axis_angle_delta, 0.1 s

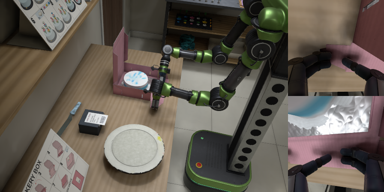R 531 -40 4, 0 20 -98, 2 -98 -20, 19, tips 0 -19 129, 12 18 130, -12 18 130. L 524 159 4, 0 -4 -100, 3 -100 4, 23, tips 0 22 131, 12 -18 130, -12 -18 131. Base. Camera 360 1401 1221, 14 -72 -68, -97 -24 5

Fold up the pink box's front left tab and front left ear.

right position: -0.1 -0.1 -0.9; rotation: 0.74 0.63 0.24 0.8; gripper: 2.7; thumb: 0.0 0.0 0.0; index: 0.0 0.6 0.6; middle: 0.0 0.8 0.6
left position: 0.0 0.3 1.0; rotation: -1.00 0.01 0.00 8.0; gripper: 2.8; thumb: 0.0 0.5 0.3; index: 0.0 0.0 0.0; middle: 0.0 0.0 0.0
base: 0.0 0.0 0.0
